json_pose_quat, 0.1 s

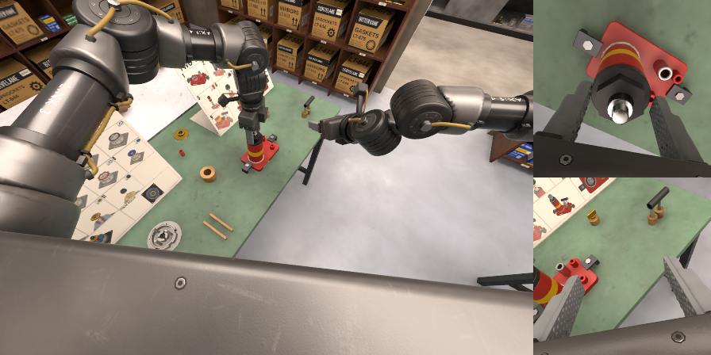R 584 -119 239, 75 32 -59, 39 -92 0, 78. L 594 102 150, 0 0 -100, 98 -20 0, 58. Base. Camera 117 7 672, 51 5 -86, 11 -99 0
{"right": {"position": [0.584, -0.119, 0.239], "rotation": [0.092, -0.873, -0.176, -0.445], "gripper": 0.078}, "left": {"position": [0.594, 0.102, 0.150], "rotation": [0.002, 0.775, 0.632, 0.001], "gripper": 0.058}, "base": [0.000, 0.000, 0.000]}

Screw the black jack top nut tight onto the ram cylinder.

{"right": {"position": [0.585, -0.119, 0.239]}, "left": {"rotation": [0.001, 0.574, 0.819, 0.002]}}
